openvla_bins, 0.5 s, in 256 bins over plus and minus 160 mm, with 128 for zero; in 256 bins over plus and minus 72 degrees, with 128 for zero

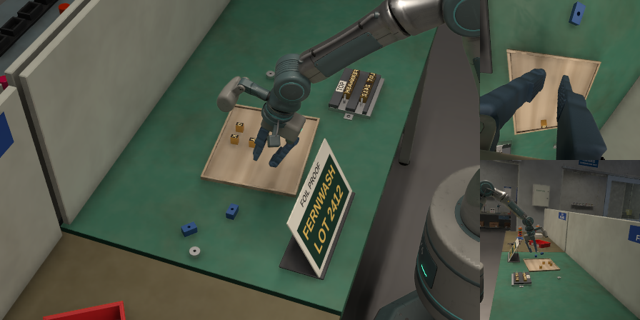R 47 -14 1628, -24 60 76, -89 -45 8, 25. Base. Camera 1225, -3 -71 -70

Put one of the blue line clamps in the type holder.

80 196 103 128 128 128 72 128 128 128
